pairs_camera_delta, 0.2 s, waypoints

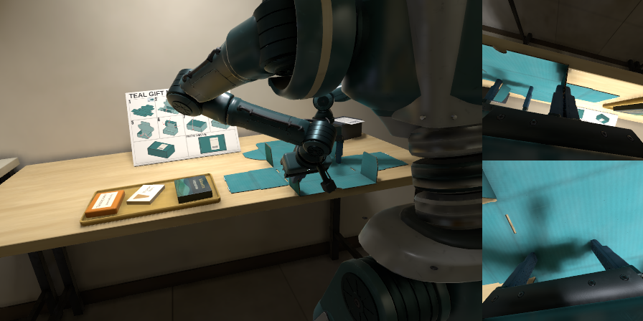R 272 5 1026, 7 94 34, -98 14 -16, 104. L 151 48 836, -8 45 89, -97 15 -16, 2. Base. Camera 380, -8 -94 -33

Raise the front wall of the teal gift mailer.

R: position x=+6 y=+17 z=+4 rotation rx=-0.8 ry=-0.2 rz=+0.8 grip=+1 | L: position x=-3 y=-2 z=+3 rotation rx=-2.9 ry=+0.2 rz=+0.0 grip=-2
